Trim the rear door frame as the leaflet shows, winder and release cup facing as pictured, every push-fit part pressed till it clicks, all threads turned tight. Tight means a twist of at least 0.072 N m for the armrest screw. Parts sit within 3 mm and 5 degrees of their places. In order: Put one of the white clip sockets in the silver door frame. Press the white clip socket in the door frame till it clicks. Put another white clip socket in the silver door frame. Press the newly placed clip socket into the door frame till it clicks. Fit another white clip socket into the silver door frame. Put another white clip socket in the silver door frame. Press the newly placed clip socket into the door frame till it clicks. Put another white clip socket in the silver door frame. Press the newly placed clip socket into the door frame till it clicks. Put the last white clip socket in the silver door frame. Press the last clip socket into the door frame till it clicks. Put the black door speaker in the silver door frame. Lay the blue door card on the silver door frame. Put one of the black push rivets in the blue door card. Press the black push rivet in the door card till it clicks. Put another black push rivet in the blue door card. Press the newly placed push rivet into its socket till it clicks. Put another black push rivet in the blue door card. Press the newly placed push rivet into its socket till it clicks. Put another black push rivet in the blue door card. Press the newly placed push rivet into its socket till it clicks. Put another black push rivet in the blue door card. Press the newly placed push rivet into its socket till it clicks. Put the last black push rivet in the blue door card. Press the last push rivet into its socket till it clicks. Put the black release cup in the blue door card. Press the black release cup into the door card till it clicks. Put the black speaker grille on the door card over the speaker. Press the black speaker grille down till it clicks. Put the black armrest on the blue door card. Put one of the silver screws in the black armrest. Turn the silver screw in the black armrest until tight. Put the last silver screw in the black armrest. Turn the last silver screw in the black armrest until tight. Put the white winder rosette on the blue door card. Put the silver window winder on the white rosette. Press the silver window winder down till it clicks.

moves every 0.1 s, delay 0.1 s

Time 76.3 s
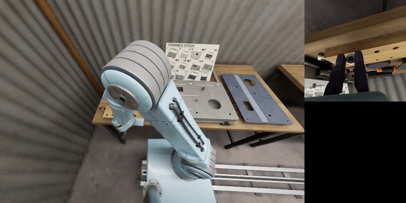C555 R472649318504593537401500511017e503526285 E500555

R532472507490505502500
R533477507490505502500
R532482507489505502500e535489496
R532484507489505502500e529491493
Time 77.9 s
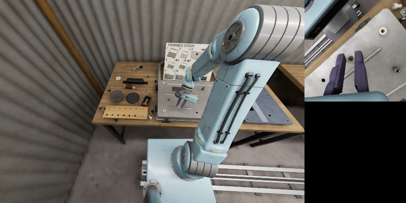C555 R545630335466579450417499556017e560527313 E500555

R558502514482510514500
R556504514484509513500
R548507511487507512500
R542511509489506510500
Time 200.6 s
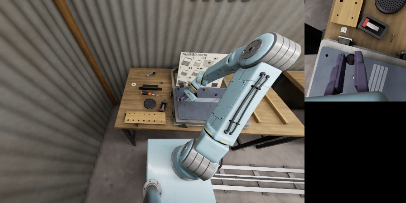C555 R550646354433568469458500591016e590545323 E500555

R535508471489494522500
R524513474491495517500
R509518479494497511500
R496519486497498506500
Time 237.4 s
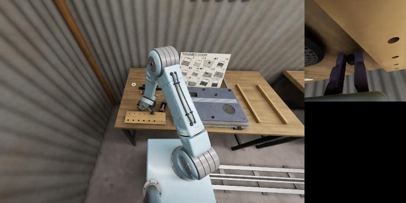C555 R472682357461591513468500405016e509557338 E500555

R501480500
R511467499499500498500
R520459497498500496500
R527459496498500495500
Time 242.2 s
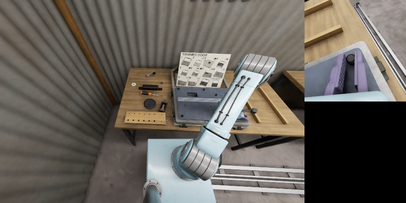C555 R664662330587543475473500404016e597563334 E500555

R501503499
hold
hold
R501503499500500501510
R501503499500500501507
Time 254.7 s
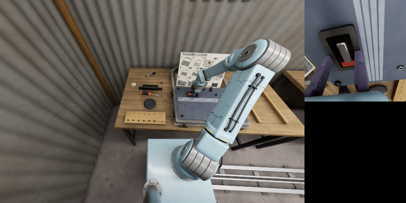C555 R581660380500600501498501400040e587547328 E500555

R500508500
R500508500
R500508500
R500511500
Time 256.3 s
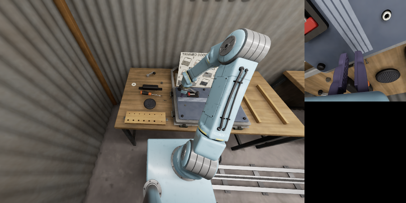C555 R549659373500600501461501408012e563540330 E500555

R436504488499522500500
R437503488500522500500
R435503488500521500500
R437504488499521500500
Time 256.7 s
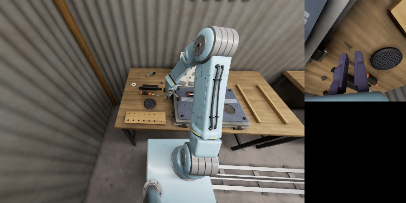C555 R522660367500600500434500425012e540539331 E500555

R441505489500520500500
R451505491500517500500
R465506494500512500500
R480507497500507500500
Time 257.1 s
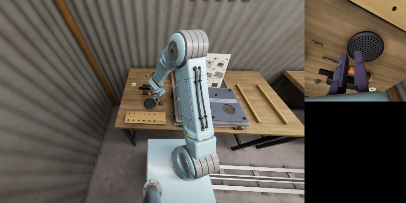C555 R501663363501600500417500444012e523541329 E500555

R491506498
R498504499500501501500
hold
R500500500
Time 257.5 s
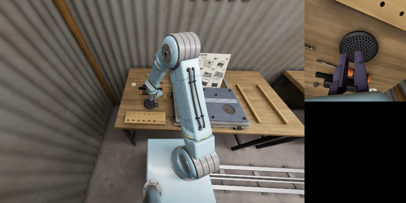C555 R498664362500600500415500447012e521542329 E500555

hold
R500500501
R498505504
R495511507
R492519512
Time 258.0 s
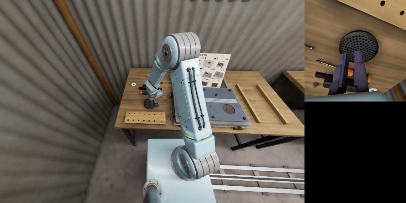C555 R497666363500600500415500447012e520545331 E500555

R491524515
R492524515
R494520511
R497514505
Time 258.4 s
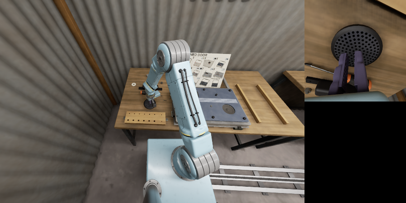C555 R494675369500600500415500447012e516554338 E500555

R499511501
R499507500
R500505500
hold
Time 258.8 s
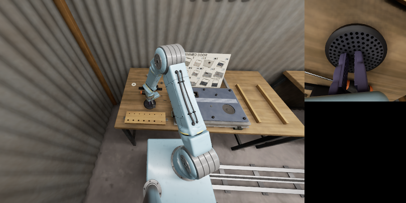C555 R493679370500600500415500447012e514556339 E500555

hold
R495503500
R489503499
R483503498
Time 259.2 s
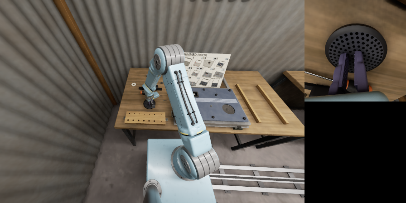C555 R492679370500600500415500447012e514556339 E500555

R479503498
R476503498
R475503497
R476503498
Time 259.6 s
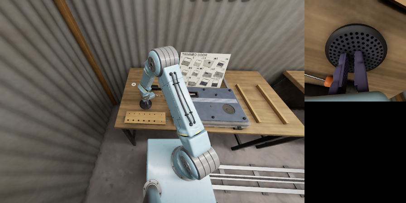C555 R483679369500600500415500447012e509557338 E500555

R476503498
R476503498
R476503497
R476503497
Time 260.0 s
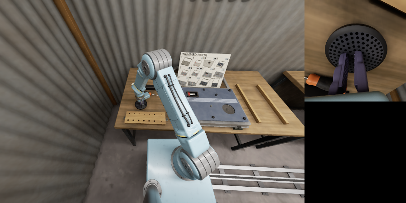C555 R472679368500600500415500447012e501560335 E500555

R477503498
R476503498
R477503498
R476503497
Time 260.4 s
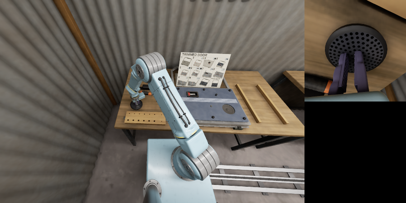C555 R463679367500600500415500447012e497562334 E500555

R476503497
R477503498
R477503498
R478503497
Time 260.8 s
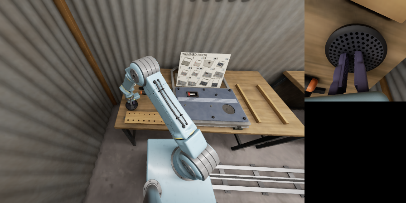C555 R452679366500600500415500447012e490565331 E500555

R479503496
R481503495
R483503494
R482503494
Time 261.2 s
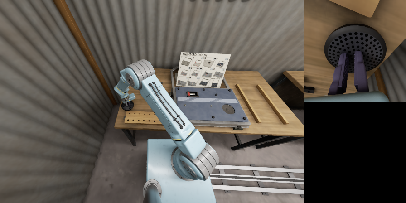C555 R444679364500600500415500447012e485568329 E500555

R482503494
R484503493
R486503492
R489503490
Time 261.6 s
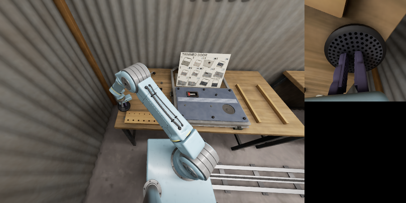C555 R438679361500600500415500447012e482569327 E500555

R492503487
R494503486
R493503486
R493503487
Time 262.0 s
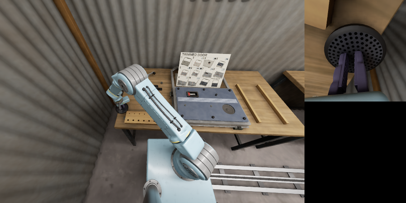C555 R434679356500600501415500447012e479569323 E500555

R494503488
R496503490
R497503493
hold
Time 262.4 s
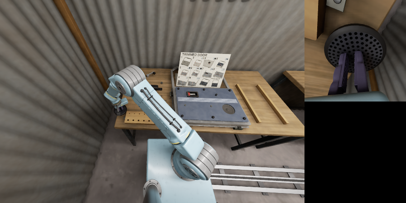C555 R432679352500600501415500447012e478568321 E500555

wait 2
R500495498
R499488498500500498513
R497484496505500490500
R495486492511500481520
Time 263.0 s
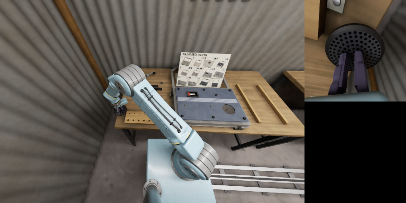C555 R432676351503600501415503447014e475566316 E500555

R492490488515499475500
R492492488517500471500
R491493488519500469500
R490492487519500469500
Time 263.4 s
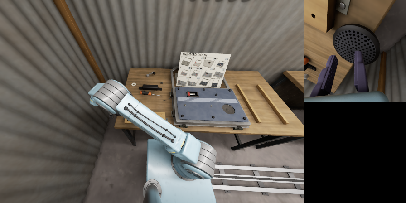C555 R429671347539589524425546452032e458577294 E500555

R491492487518500469500
R490491487518500469500e471568457
R490493487517500472500e480568464
R491496487514499477500e489558481
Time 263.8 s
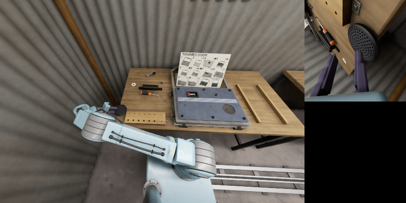C555 R425667341571554545454584471032e447603278 E500555

R495501493509500485500e496542493
R497505496504500493500e498526497
R500504499502500497500
hold
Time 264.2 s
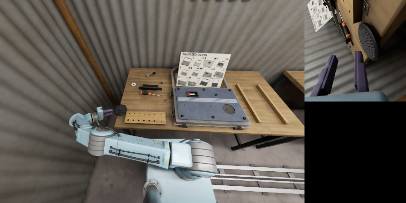C555 R423667338579535550470594481032e446614276 E500555

R500501500
hold
hold
R500504500
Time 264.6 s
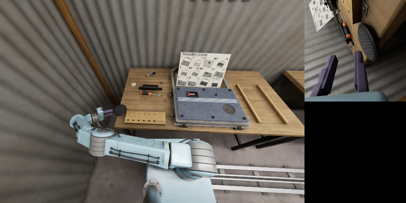C555 R423668338579534550471594482032e446615276 E500555

R499511500
R499521501
R499528501
R499530501
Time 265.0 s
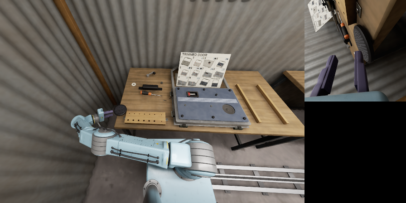C555 R423673338579534550471594482032e446620277 E500555

R499530502
R501522507
R504509512
R505501515
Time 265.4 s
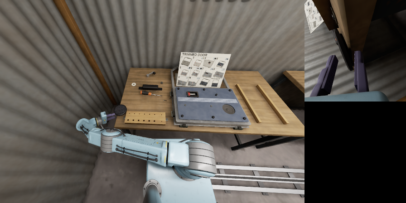C555 R423685340579534551471594482032e449634283 E500555

R506500517499500500493
R505499515
R505497512500500500490
R504492509
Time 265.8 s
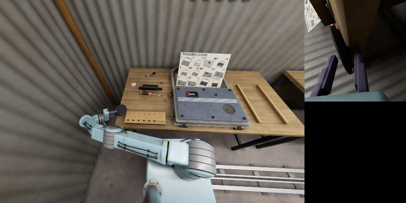C555 R425685347579534550471594481032e450633287 E500555

R502488504
R501485501
R503485501500500500491
R502488502
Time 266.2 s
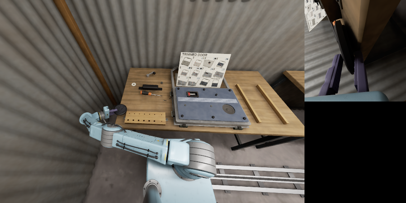C555 R426680349579534550471594482022e449628286 E500555

R501492501
hold
hold
R500500500500500500482
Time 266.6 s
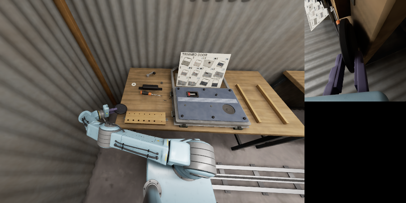C555 R426676349579534550471594481018e448624285 E500555

hold
hold
hold
hold
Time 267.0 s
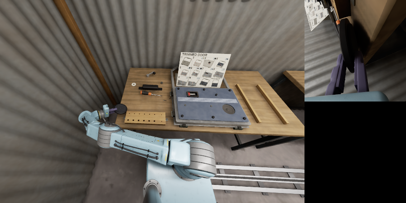C555 R427676349579534550471594481015e448623285 E500555

hold
R500491500
R501480500
R506466500
R514458500500501500500
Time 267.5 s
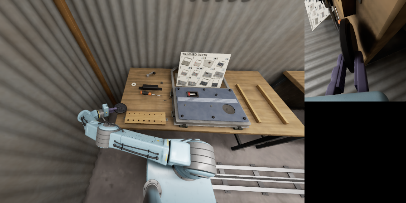C555 R427671349579534550471594481015e447615282 E500555

R525456499500502500500
R533457499500503500500
R540460499500503499500
R547460500500503499500
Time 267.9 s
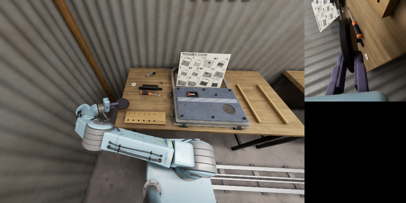C555 R439652349581535548470594482015e449590276 E500555

R554466499500504500500
R557476499500505500500
R562485499501505499500
R565493499501506499500
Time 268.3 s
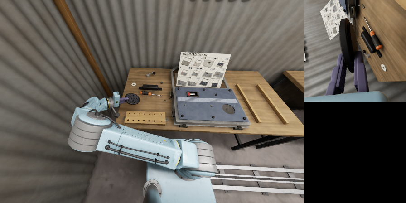C555 R463639350583535543469594484015e456571274 E500555

R568498499500506500500
R568499500500506500500
R568499499500506500500
R567500499500506500500e509489513
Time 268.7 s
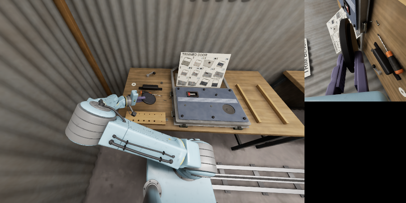C555 R489638350586534537468594487015e460563277 E500555

R569500499500506499500
R567500499500506499500
R568500499500506500500
R570499499500506500500
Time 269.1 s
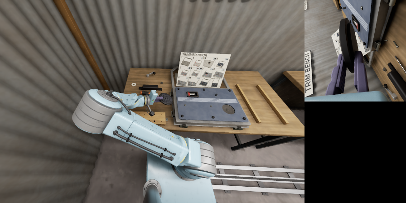C555 R518639351589534529468594489015e464560284 E500555

R569499499500506500500
R567500499500506500500
R567500500500506500500
R570499500500506499500
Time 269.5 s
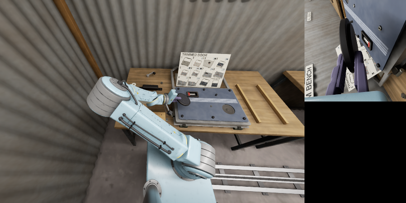C555 R548639351592535521466594492015e468561297 E500555

R567499499500506499500
R568500499500506499500
R568500500500505500500
R568500499500505500500
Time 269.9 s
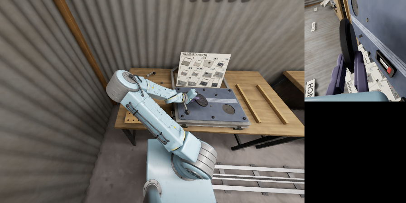C555 R577639351593534512466594495015e473571317 E500555

R563501499500505500500
R553502500500504499500
R548502500500504499500e524562535
R550504500500503499500e535551534
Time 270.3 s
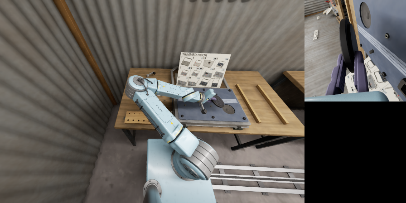C555 R604639352594535505465594498015e479597337 E500555

R554507500500503500500e546543534
R549510501500503499500
R540513500
R524514500500501500500
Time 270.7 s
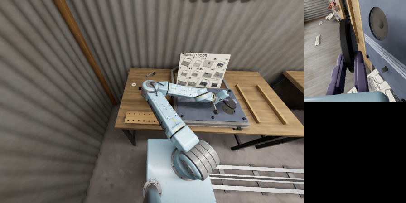C555 R625643352594534500466594500015e497615351 E500555

R511512500
R504509500
hold
hold
